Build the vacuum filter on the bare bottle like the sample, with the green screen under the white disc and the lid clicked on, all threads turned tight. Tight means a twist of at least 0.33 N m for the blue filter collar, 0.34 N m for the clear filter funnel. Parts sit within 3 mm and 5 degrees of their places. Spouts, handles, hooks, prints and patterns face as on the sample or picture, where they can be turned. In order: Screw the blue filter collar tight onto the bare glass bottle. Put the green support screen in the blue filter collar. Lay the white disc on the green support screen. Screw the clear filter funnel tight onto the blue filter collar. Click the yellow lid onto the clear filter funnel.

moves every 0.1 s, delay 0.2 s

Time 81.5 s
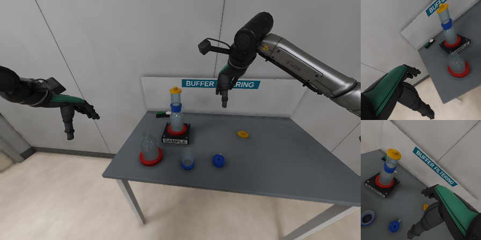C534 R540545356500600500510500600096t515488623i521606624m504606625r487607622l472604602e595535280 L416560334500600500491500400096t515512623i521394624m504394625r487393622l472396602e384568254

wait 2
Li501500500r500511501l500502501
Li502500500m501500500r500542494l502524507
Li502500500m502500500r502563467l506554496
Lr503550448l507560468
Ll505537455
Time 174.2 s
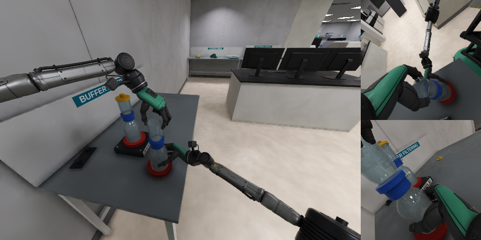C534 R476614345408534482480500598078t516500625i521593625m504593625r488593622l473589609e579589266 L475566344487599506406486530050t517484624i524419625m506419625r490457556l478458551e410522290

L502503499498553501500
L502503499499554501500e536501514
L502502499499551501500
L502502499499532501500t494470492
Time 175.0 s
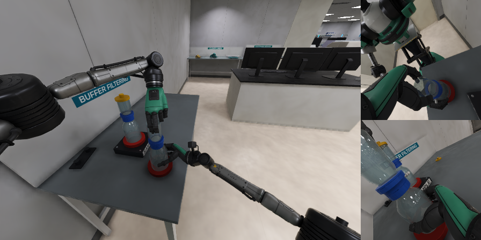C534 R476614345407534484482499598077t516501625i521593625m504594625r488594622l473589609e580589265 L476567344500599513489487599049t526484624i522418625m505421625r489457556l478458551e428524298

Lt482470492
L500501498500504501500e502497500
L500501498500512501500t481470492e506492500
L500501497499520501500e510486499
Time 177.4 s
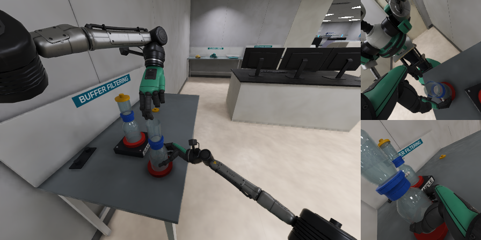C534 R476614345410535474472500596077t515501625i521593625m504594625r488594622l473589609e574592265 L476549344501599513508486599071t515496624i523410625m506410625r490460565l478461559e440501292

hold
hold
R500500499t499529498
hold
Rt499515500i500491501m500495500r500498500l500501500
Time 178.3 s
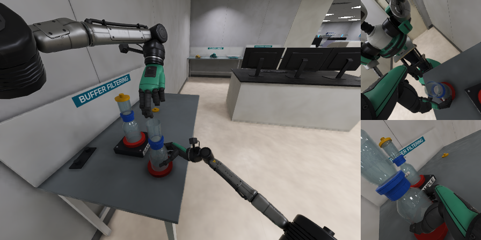C534 R476614344410534472470500596081t514499624i521595625m504595625r487595622l473590609e571594263 L476548344501599513508487599071t515496624i523410625m506411625r490460566l479460559e440501292

R500499500t500498500i500503500m500503500r500503500
R508496502500502500500t500492500i500507500m500508500r500508500l500510496
R523491504500505500500t500490499m500509500l500509496
R538486504500508500500t501493499i500506499r500507500l500508496
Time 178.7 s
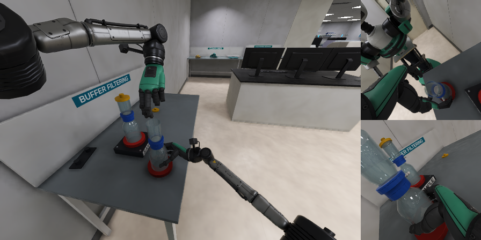C534 R477614345410534473472500596090t514495624i521600625m504600625r488600622l473594607e572594263 L476548344501599513508487599071t515496624i523410625m506411625r490460566l479460559e440501292

R548483503500511500500t501497499l499506497
R551481500500512498500
R551479495501513494500l499503498
R549478490501513491500e547481477
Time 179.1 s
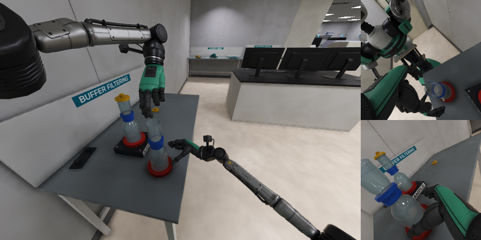C534 R495607347407536487486500599096t515488623i521606624m504606625r488607622l472603603e589591257 L476548344501599513508487599071t515496624i523410625m506411625r490460566l479460559e440501292

R548478487500514490500e540482474
R548479486499514489500e534484473
R548478487499514489500
R548479488498514489500
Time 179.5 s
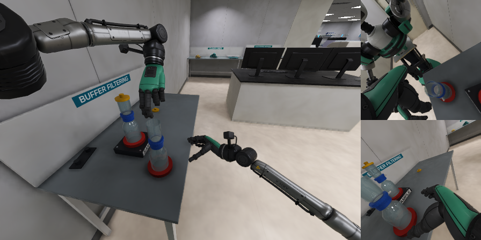C534 R517598343413549507508500600096t515488623i521606624m504606625r488607622l473601604e607583246 L476548344501599513508487599071t515496624i523410625m506411625r490460566l479460559e440501292

R548478488497514488500
R546480488497514489500
R543481489497513490500
R535485492496511492500
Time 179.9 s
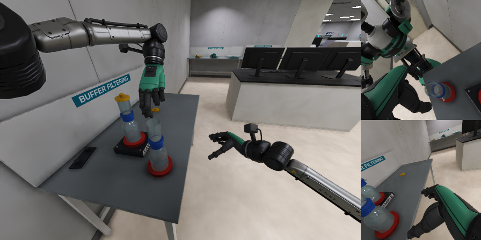C534 R538590338426563523529499596096t515488623i521606624m504606625r488607622l473601604e618574236 L476548344501599513508487599071t515496624i523410625m506411625r490460566l479460559e440501292

R526489494497508494500
R516494497498504496500
R507498499
hold
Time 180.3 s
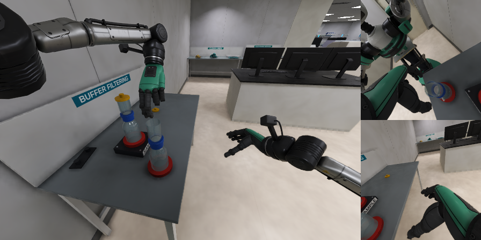C534 R550585335435570529540500592096t515488623i521606624m504606625r488607622l473601604e623566232 L476548344501599513508487599071t515496624i523410625m506411625r490460566l479460559e440501292

hold
hold
B501497503
R500499500500501500500 B503493510
R501500500 B505487517
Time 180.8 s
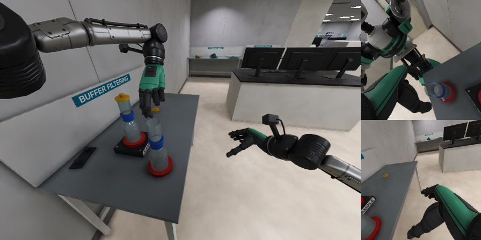C534 R550585335435571528540500592096t515488623i521606624m504606625r488607622l473601604e623566232 L476548344501599513508487599071t515496624i523410625m506411625r490460566l479460559e441501292

B507482524
B509477531
B511472538
B513468544
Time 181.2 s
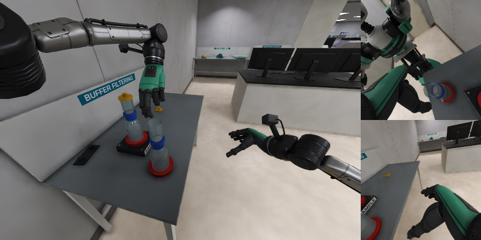C534 R550585335435571529541500591096t515488623i521606624m504606625r488607622l473601604e623566232 L476548344501599513508487599071t515496624i523410625m506411625r490460566l479460559e441501292

B515464550
B518460555
R501500501 B519456561
L501500501 B521452566
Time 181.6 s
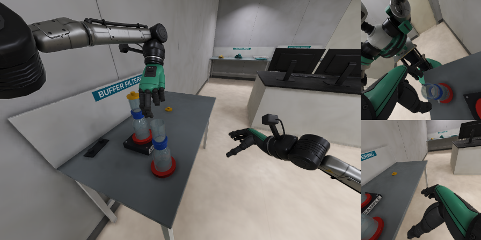C534 R550585335435571529541500591096t515488623i521606624m504606625r488607622l473602604e623566232 L476548344501599513508486599071t515496624i523410625m506411625r490460566l479460559e441501292

B522449570
B524447574
B525445577
B526442580
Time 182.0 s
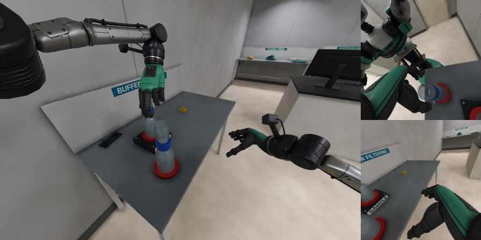C534 R550585335435571529541500591096t515488623i521606624m504606625r488607622l473602604e623566232 L476548344501599513508486599071t515496624i523410625m506411625r490460566l479460559e440501292

B527440582
B528439584
B529439585
B529439586
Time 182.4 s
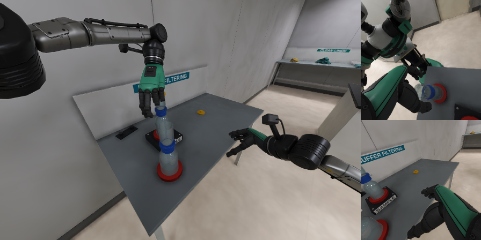C534 R550585335435571529541500591096t515488623i521606624m504606625r488607622l472602604e623566232 L476548344501599513508486599071t515496624i523410625m506411625r490460566l479460559e440501292

B528439586
B528439585
B527440583
B527442581
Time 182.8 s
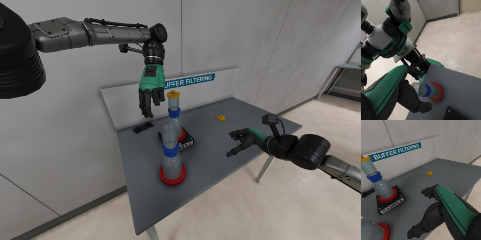C534 R550585335435571529541500591096t515488623i521606624m504606625r488607622l472602603e623566232 L476548344501599513508487599071t515496624i523410625m506411625r490460566l479460559e440501292

B526444579
B525445576
B523448572
B521451568
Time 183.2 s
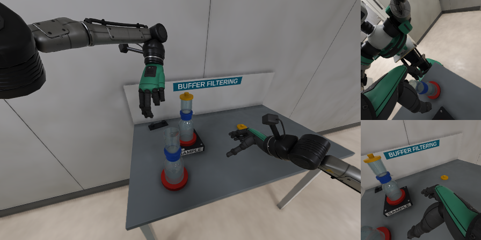C534 R550585335435571529541500591096t515488623i521606624m504606625r488607622l472602603e623566232 L476548344501599513508487599071t515496624i523410625m506411625r490460566l479460559e440501292

B520454564
B518457559
B516461553
B514466547
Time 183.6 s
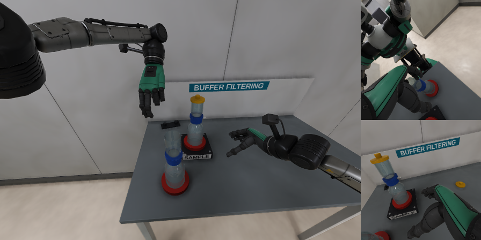C534 R550585335435571529541500591096t515488623i521606624m504606625r488607622l472603603e623566232 L476548344501599513508487599071t515496624i523410625m506411625r490460566l479460559e440501292

B513470541
B510475534
B508480528
B506485521
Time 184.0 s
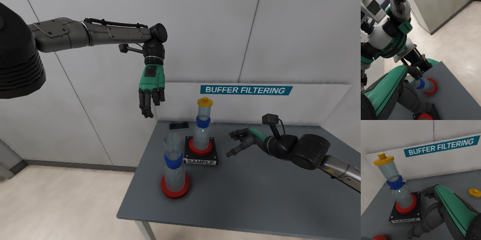C534 R550585335435571529541500591096t515488623i521606624m504606625r488607622l472603603e622566231 L476548344501599513508487599071t515496624i523410625m506411625r490460566l479460559e440501291

B504490514
B502495506
hold
hold
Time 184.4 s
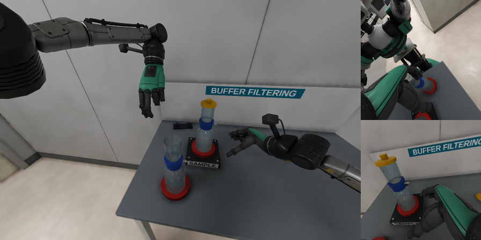C534 R550585335435571529541500591096t515488623i521606624m504606625r488607622l472603603e622566231 L476548344501599513508487599071t515496624i523410625m506411625r490460566l479460559e440501291

hold
hold
hold
hold
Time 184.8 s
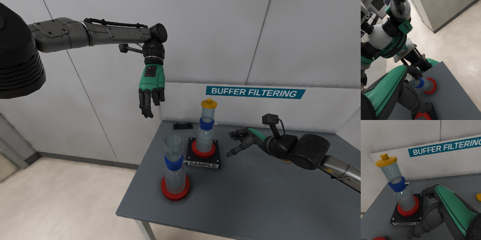C534 R550585335435571529541500591096t515488623i521606624m504606625r488607622l472603603e623566232 L476548344501599513508487599071t515496624i523410625m506411625r490460566l479460559e440501292

hold
hold
hold
R515503504498500497500t500510501i500496501m500495500r500495500l500496502 L491500500499484500500e484507501
R531506508497500493500t500515501i500490501m500490500r500490500l500492504 L482501500498468500500e466516502
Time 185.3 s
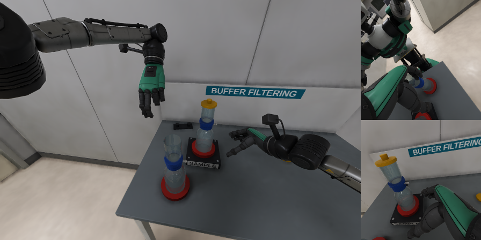C534 R550585335435571529541500591096t515488623i521606624m504606625r488607622l472603603e623566232 L476548344501599513508487599071t515496624i523410625m506411625r490460566l479460559e440501292

R541509511496500490500t500516501i500488501m500488500r500489500l500490505 L474502500498457499500e455514498
R545510512495501489500t500514500i500488500m500488500r500489500l500488503 L470502500497452498500e449512490
R547510512495501488500t500514500i500489500m500488500r500489500l500488502 L469501499497449498500e446511484
R548510512495500488500t500514500i500489500m500488500r500489500l500489500 L470501499498449498500e445513479
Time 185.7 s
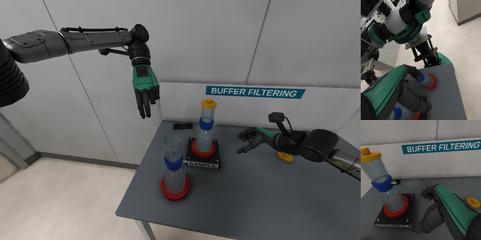C534 R567589339445580525541500591071t515506624i521592626m504593625r488594622l473590609e625561230 L466549344496599509453490588071t515496624i523410625m506411625r490460566l479460559e423507290

R549511513495500488500t500512500i500489500m500488500r500489500l500489500 L470501499498449497500e445515473
R548511513495501488500t500503500i500489500m500488500r500488500l500495500 L470501500499449497500
R547511513495501488500t500502500i500490500m500490500r500488500l500495500 L469501500499449497500
R548511512495501488500t500501500i500494500m500495500r500495500 L470501499500450497500
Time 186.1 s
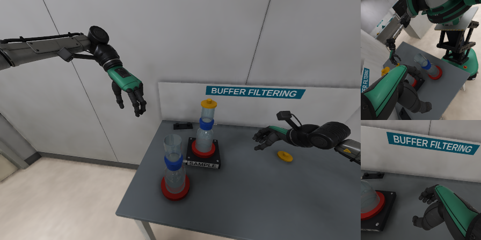C534 R588594345460590518541500591042t515520624i521578626m504577625r488580622l473576609e625560233 L453549343495600502405494531071t515496624i523410625m506411625r490460566l479460559e400512279

R548511512495501488500t500502500i500497500m500497500r500496500 L472501498501453496500
R548511513495501488500t500499500m499500500 L475500499501457497500e472511463
R548511513495501488500t500506499i500495499m500498500 L481500499501466498500
R549512513495500488500t500501500i500499500m500499500 L487500499501477499500
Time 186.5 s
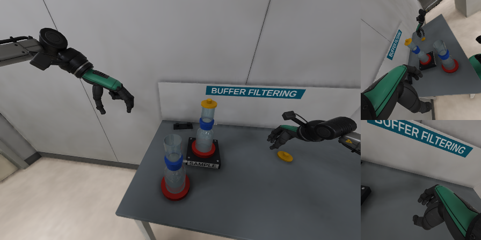C534 R609599350476596511542500591036t515521624i521571626m504572625r488572622l473574609e623561238 L441550343499600500407499462071t515496624i523410625m506411625r490460566l479460559e385518263

R548512514495500488500t500506499i500497499m500498499 L493501500500488499500
R546513513495501489500t500499500i500502500m500501500
R539518511496501490500m500501500
R530524508497501492500m500501501
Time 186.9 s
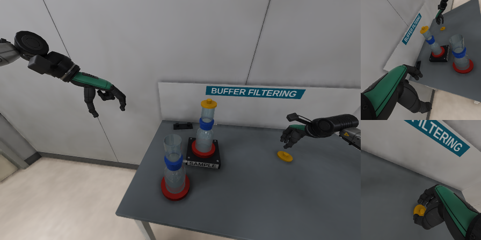C534 R630605355492600503542500591030t515525624i521568625m504570625r488572622l473574609e620562247 L437550343501600500418501443071t515496624i523410625m506411625r490460566l479460559e381520257

R517524505499500495500
R507519502
R502511500
R500504500500501499500
